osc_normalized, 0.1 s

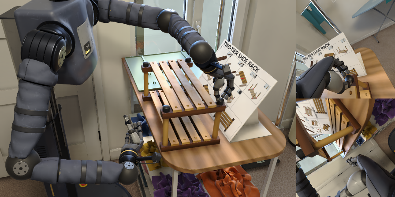R 291 -99 128, -30 77 56, 24 63 -74, 96, tips 15 -12 123, 21 106 124, 4 106 125, -13 107 122, -28 104 102. L 612 -28 217, 1 -1 -100, -78 -62 0, 17, tips 15 -31 124, 24 -63 125, 6 -63 125, -10 -41 66, -21 -39 60. Base. Camera 461 -967 806, -10 83 -55, 99 12 -1

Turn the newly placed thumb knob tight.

[0.000, 0.000, 0.000, 0.000, 0.000, 0.000, -1.00, 0.000, 0.000, 0.000, 0.000, 0.000, 0.000, 0.000, 0.000, 0.000, 0.000, 0.000, 0.000, 0.000, 0.000, 0.000, 0.000, -0.002, -0.010, 0.000, -0.003, 0.138, 0.66, 0.000, 0.000, 0.000, 0.000, 0.000, 0.000, 0.000, 0.000, 0.000, 0.000, 0.000, 0.000, 0.000, 0.000, 0.000, 0.000, 0.000, 0.000]
